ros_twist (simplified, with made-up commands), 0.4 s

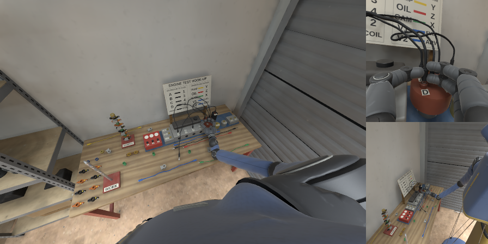R 809 -519 128, 96 -26 5, -26 -96 7, 4, tips 0 -18 158, 15 8 161, -15 10 161. Base. Camera 126 -32 1012, 62 -21 -75, -33 -94 0

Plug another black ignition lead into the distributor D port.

twist: {linear: {x: 0.000, y: 0.000, z: -0.016}, angular: {x: 0.00, y: 0.00, z: 0.00}}
gripper: {position: 0.000}
thumb: {thumb_x: 0.000, thumb_y: 0.000, thumb_z: 0.000}
index: {index_x: 0.000, index_y: 0.000, index_z: 0.000}
middle: {middle_x: 0.000, middle_y: 0.000, middle_z: 0.000}
cmd_vel: {linear: {x: 0.000, y: 0.000}, angular: {z: 0.000}}
